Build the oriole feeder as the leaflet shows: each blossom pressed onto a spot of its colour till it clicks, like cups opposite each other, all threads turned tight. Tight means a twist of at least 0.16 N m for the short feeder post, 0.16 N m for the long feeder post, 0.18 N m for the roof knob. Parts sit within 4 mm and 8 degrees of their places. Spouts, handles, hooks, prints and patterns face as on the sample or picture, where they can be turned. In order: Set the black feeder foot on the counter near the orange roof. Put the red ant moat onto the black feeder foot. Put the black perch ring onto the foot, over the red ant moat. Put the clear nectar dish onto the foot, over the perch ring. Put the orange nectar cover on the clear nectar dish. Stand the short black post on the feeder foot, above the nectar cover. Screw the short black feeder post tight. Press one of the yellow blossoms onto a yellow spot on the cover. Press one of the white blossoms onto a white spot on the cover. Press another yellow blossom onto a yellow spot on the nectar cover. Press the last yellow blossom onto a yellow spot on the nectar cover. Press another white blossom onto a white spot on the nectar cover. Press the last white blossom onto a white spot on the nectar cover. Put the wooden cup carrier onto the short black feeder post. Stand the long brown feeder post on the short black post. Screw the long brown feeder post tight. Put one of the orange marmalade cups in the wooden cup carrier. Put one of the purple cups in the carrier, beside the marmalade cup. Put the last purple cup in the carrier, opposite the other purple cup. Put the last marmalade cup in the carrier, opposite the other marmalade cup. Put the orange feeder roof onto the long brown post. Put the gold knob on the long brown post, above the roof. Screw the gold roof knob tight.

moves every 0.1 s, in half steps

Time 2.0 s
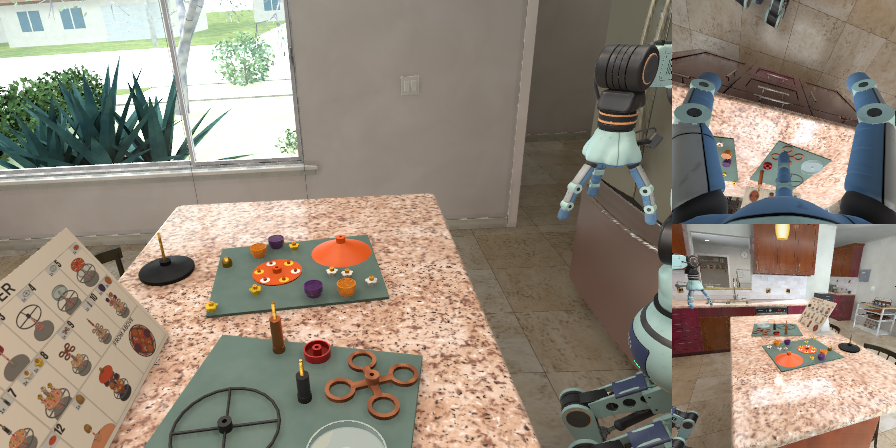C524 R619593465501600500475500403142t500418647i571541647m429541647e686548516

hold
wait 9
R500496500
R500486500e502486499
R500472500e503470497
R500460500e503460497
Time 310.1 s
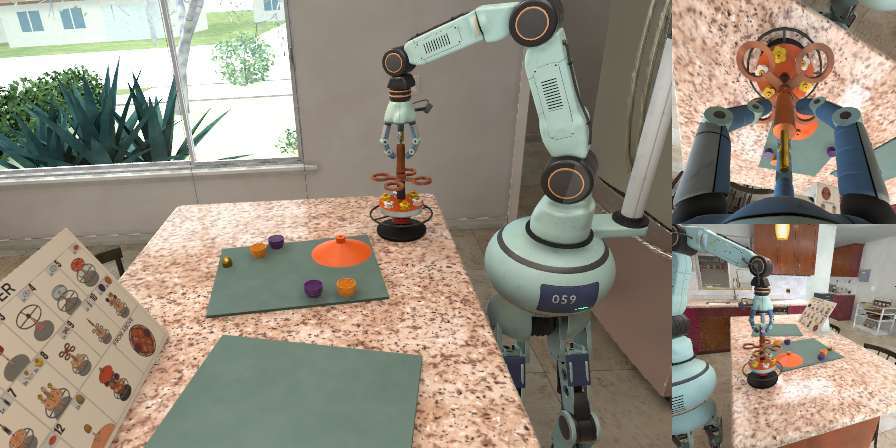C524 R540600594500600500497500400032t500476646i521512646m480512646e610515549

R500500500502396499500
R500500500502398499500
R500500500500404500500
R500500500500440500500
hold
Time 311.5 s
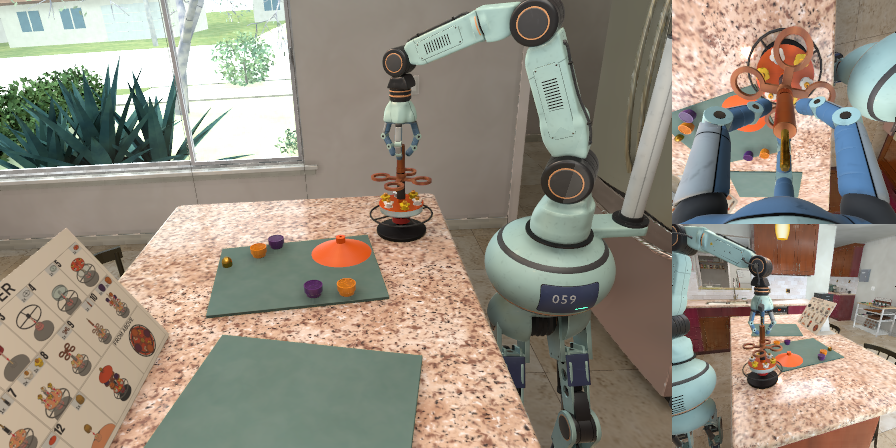C524 R540600593500600500573500432032t500476646i521512646m480512646e610515548

R500500500500504500500
R500500500500508500500t500504500i497498500m503498500
R500500500500514500500t500504500i496498500m503498500
R500500500500548500500t500499500i500501500m500500501
R500500500500584500500t500503499i496498498m504498498
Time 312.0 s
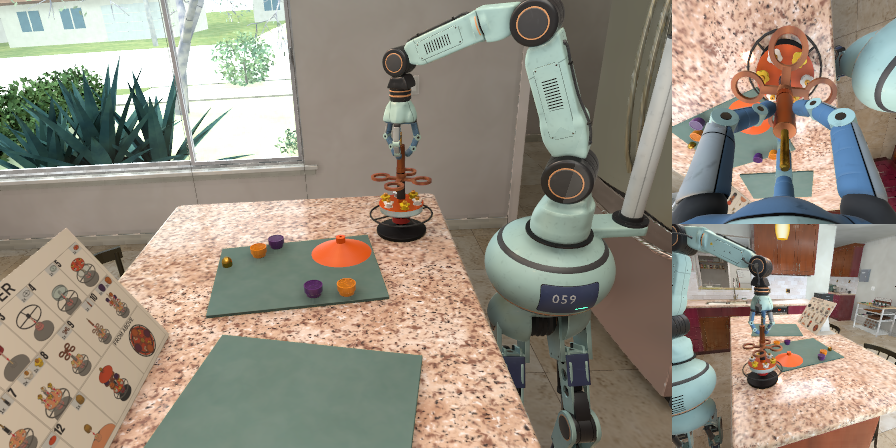C524 R540600593500600500559500420023t500481646i518510646m483510646e610515548

R500500500500600500500t500506497i491495496m508495496
R500500500500604500500t500511495i486492493m514492493
R500500500500604500500t500510496i487493494m511493494
R500500500501606502500
R500500500501604502500
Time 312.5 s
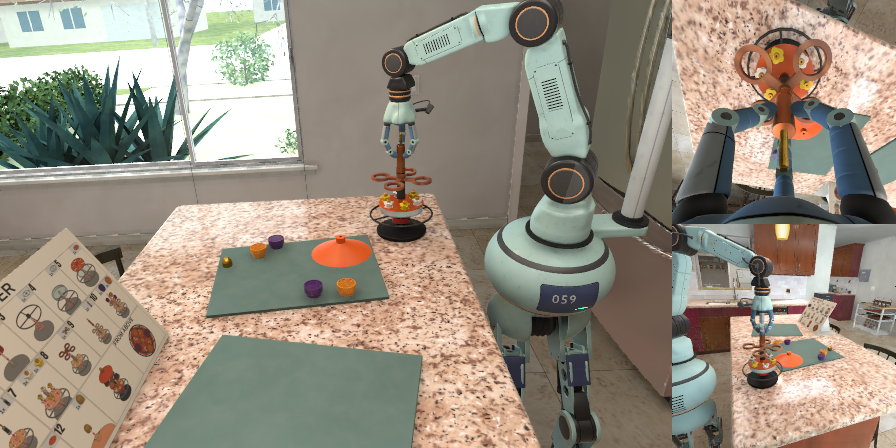C524 R540600594501600501468501405018t500482646i516508645m486508645e610515548

R500500500498604501500i488494494
R500500500498606501500
R500500500500606500500
R500500500500604500500
R500500500501604502500
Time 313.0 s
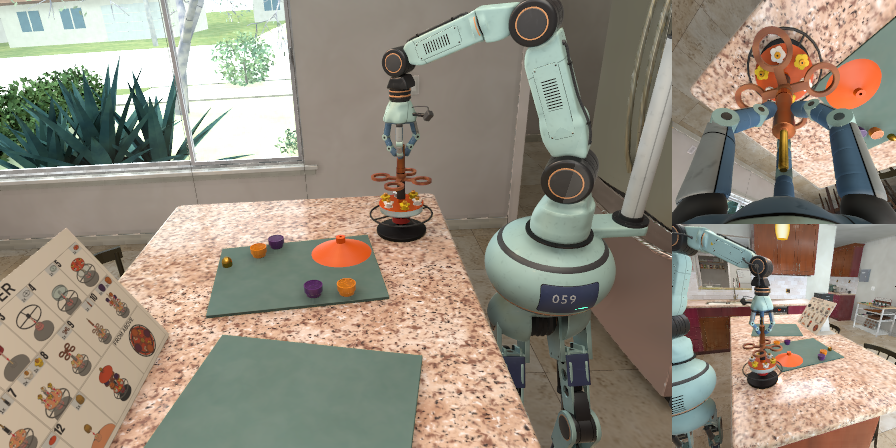C524 R540600594501600500403501475018t500482646i516508645m486508645e610515549

R500500500501604502500
R500500500500604500500
R500500500500604500500
R499500498501606502500
R499500498501606502500
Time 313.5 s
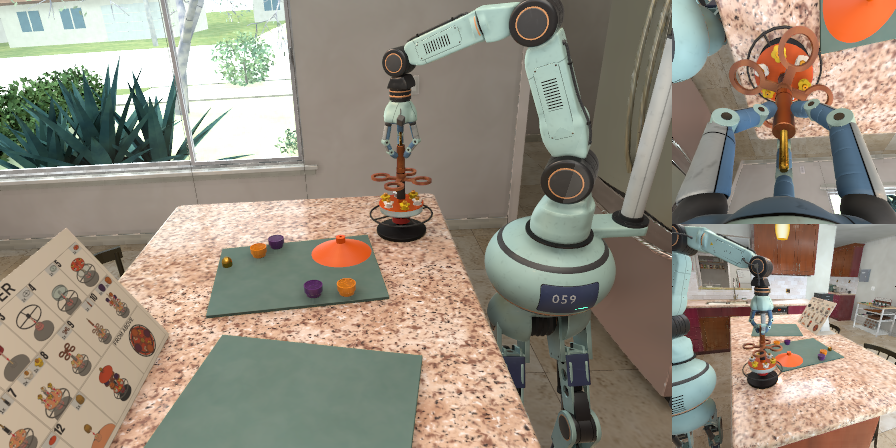C524 R540601594501600500425500566018t500482646i515508645m486508645e610515549

R499500498500604500500
R499500498500604500500
R500500500501604502500
R500500500501604502500
R499500498500604500500
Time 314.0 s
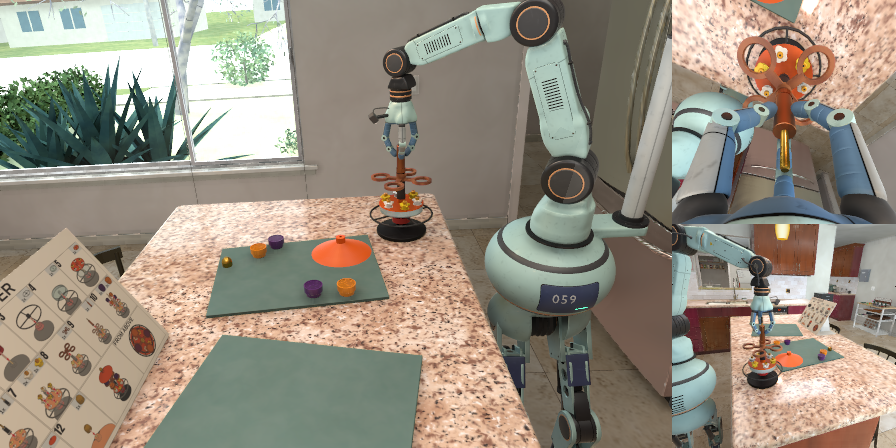C524 R541601594500600500514500599018t500483646i515509645m486509645e611515548

R498500501500602500500
R498500501501606502500
R500500500501604502500
R500500500500602500500
R498500501500604500500
